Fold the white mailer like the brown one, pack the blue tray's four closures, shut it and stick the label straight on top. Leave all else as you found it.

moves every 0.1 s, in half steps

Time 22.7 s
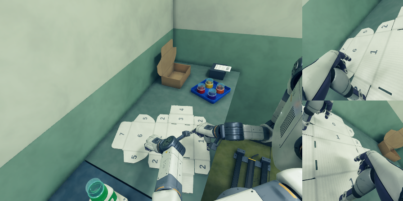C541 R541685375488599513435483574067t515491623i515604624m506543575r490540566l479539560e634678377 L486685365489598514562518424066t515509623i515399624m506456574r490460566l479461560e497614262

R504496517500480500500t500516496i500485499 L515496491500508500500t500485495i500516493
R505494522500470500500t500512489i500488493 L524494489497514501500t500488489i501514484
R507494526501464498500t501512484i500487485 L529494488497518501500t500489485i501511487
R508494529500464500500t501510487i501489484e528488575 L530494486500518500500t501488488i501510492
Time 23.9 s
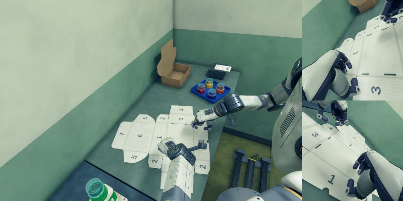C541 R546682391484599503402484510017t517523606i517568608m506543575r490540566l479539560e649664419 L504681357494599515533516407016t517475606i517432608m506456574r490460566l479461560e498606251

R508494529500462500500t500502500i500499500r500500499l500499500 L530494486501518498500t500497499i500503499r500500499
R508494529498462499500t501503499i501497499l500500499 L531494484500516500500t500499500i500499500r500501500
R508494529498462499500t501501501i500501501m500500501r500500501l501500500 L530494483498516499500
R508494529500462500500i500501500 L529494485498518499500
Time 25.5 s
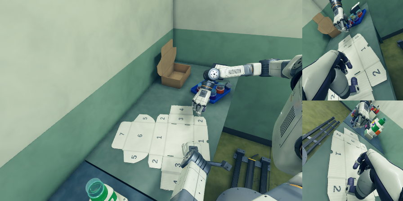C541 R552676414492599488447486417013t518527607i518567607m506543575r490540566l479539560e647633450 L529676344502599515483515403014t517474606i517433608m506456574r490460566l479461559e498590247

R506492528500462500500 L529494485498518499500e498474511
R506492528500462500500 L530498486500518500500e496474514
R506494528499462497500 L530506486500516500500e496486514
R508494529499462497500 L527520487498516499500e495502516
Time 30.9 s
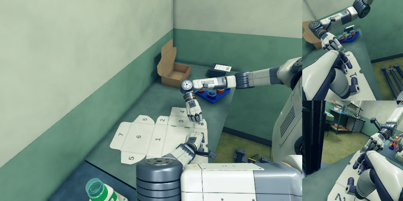C541 R550684401532589466489468406013t518527606i518567607m506543575r490540566l479539560e614644441 L544684365542588520477532408014t517474607i517433608m506456574r490460566l479461559e493591281

R493530470487506501500 L504530531512496496500
R495534478487504501500 L503534525512496496500
R496532483488504500500 L501532517509496496500
R497530486491504499500 L501528510508496498500
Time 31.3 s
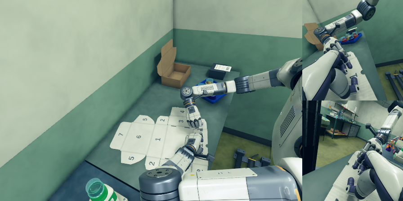C541 R549690396531585458486460409013t518527606i518567607m506543575r490540566l479539560e614649437 L544690370544585528480539410014t517474607i517433608m506456574r490460566l479461559e493603281

R498526492 L503526507
R499524494 L501526506
R499520497 L501520506
R499514497 L500514504
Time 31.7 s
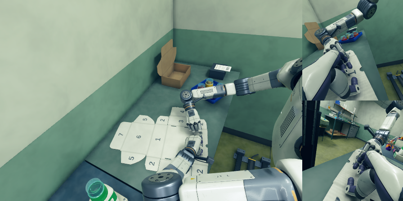C541 R549695395530585457485459410013t518527606i518567607m506543575r490540566l479539560e613651434 L545695372544585529481541411014t518474607i517433608m506456574r490460566l479461559e494609282

R500508496 L499506502500502500500
R499506494500502500500t499500500 L497506498
R496506491500506500500 L492506495501506498500t499500500
R496506488498510499500t498500500 L486506489500508500500
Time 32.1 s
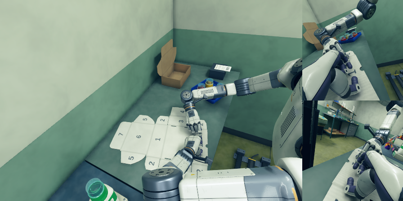C541 R548695393529585457483460410014t519526606i518567607m506543575r490540566l479539560e613651434 L544695371545585528478541411013t519472606i517433608m506456574r490460566l479461559e494608284

R495504482498512499500 L483506486500510500500t498502500e498480515
R494504480497514501500t497500500 L480504483500514500500t497502500e499484513
R493506474497514501500 L475504479500518500500t497503500e499482513
R491506473498516499500 L472504477500518500500t497504501e499484509
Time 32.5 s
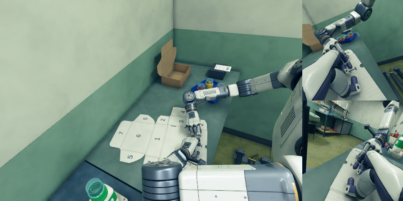C541 R547695389525585454474460412014t518526606i518567607m506543575r490540566l479539560e617653434 L540695367547585523469540414012t518471605i517433608m506456574r490460566l479461559e494603287

R491506470498518499500 L473504476500518500500t497504501e500490504
R492506469497520501500 L471506474500518500500t497505502e500494507
R492506469497520501500 L473506476501520498500e500498500
R492506469497518501500 L473506476500520500500e500504500
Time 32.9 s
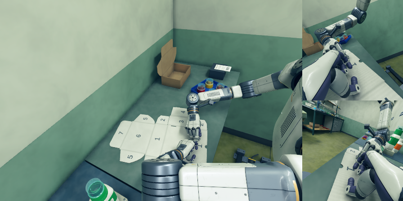C541 R544695383518585451462460416014t517526606i518567607m506543575r490540566l479539560e621655433 L535695363550585517458541419013t518472606i517433608m506456574r490460566l479461559e494601288

R492506471497516501500 L476506478500516500500t497505501e500506500
R494506472497516501500 L477506480500514500500e501504503
R496506476498512499500t499500501 L482506484501512498500t497505501e501506498
R497506482498510499500 L484506485501512498500e501510498
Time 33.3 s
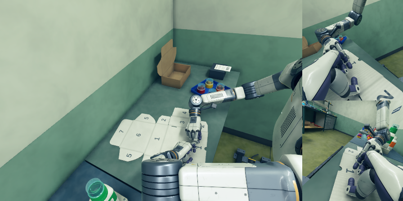C541 R543695378513585450455460420014t516526607i518567607m506543575r490540566l479539560e624656432 L531695359551585512450541423014t517473606i517433608m506456574r490460566l479461559e494601288

R498506485497508501500 L489508488e500512496
L491508492500504500500e500514493
R500508493
Rt501500500 Lt498505501
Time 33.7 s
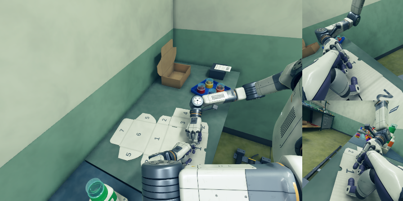C541 R543695377511585449453460422014t516526607i518567607m506543575r490540566l479539560e625657431 L530695358551585510448540425014t517473606i517433608m506456574r490460566l479461559e494602287

Lt498506501
hold
R501504498 L496504495
R505484503498500499500e507488512 L494486491500502500500t498505500e498492485
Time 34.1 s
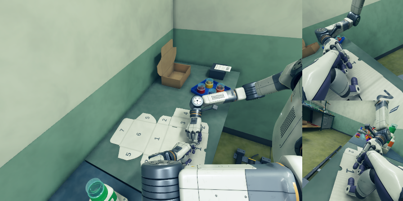C541 R543694377512585449453460422013t517527607i518567607m506543575r490540566l479539560e625657431 L530695358551585510448540425016t517475607i517433608m506456574r490460566l479461559e494602287

R511462512503500499500t501499499 L489464484498502503500e495476466
R518442528514500500500 L482442472495502511500t500499500e495450449
R527434539525500502500e511472524 L478434460490500522500t501497500e497432434
R530442543529504507500e535454546 L473442457493496529500t502496500e503434424
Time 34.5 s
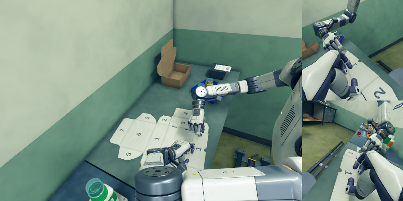C541 R547683384511591460453470417014t517526606i518567607m506543575r490540566l479539560e629651437 L526683351541591505443530423016t516476607i517433608m506456574r490460566l479461559e493593277

R528458546530510512500 L469458456498492532500e508450420
R519476567526514512500 L455476452501484529500e514472412
R512488586521516511500 L438486444501478524500e520490401
R505498596518516509500 L427496439500474522500e527506394
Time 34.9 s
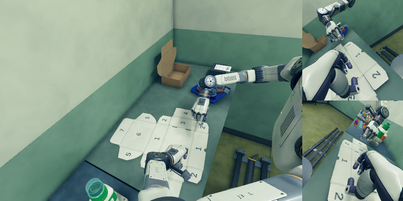C541 R550678399500597477446481418014t518526606i518567607m506543575r490540566l479539560e639640446 L514679340521597510449519416015t517474607i517433608m506456574r490460566l479461559e495585257

R501502598516516508500 L424502440500472519500e532520402
R498506603513514509500 L420508439499472516500e535526408
R498514600512512508500 L420514444500476514500e533534426
R494528596510508504500e511490505 L417528452501484510500e522538455
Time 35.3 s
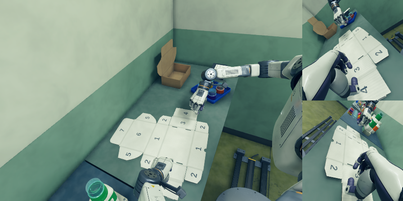C541 R550680421492599487439485422014t518526606i518567607m506543575r490540566l479539560e646634449 L497681328507599513464515408014t517474607i517433608m506456574r490460566l479461559e502591238

R488540590506504502500e491508499 L420540461500492507500
R484542577503500502500 L430542472
R487538558502496501500 L445538482499502502500
R491526540 L463528488500504500500
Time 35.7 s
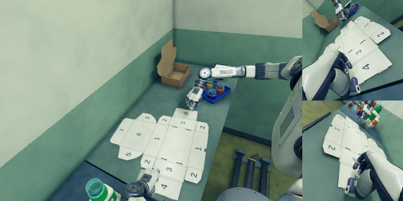C541 R547688436491599489440486421014t518526606i518567607m506543575r490540566l479539560e643636448 L483689323505599513464514408014t517474607i517433608m506456574r490460566l479461559e503598237

R494518525 L477516492
R498510511 L489508495
hold
hold
hold
